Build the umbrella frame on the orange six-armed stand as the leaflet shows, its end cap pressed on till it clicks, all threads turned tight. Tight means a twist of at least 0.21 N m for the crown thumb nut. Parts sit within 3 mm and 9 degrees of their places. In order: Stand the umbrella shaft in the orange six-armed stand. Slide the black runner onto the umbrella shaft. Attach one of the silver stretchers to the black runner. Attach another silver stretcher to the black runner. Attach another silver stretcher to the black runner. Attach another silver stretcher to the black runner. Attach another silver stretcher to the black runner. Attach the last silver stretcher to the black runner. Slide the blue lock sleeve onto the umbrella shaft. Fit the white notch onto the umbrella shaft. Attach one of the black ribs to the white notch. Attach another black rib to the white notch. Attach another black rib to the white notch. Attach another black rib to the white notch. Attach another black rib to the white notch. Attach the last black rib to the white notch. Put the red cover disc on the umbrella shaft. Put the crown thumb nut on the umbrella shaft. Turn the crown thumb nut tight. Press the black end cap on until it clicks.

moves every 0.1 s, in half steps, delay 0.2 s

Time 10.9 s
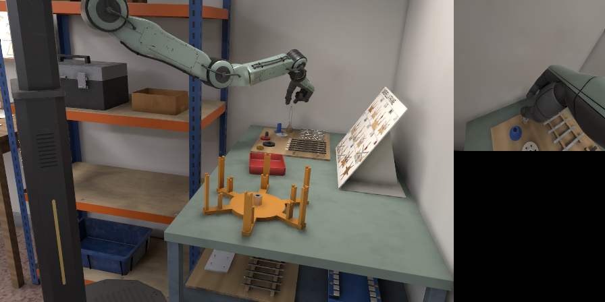C519 R574577664473586543585500552013t519534649i521578650m508552590r486548580e491539579

R496512500500520500500
R496512500500520498500
R498514500500520498500
R498516500500522500500
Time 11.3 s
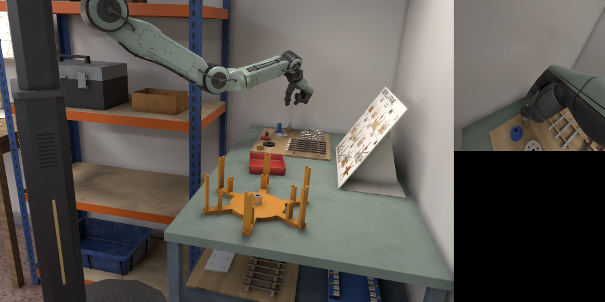C519 R574580664480587546592500540013t519534649i521578650m508552590r486548580e486546579

R496528500500520500500
R498540500500514500500
R498544500498508500500
R500536500
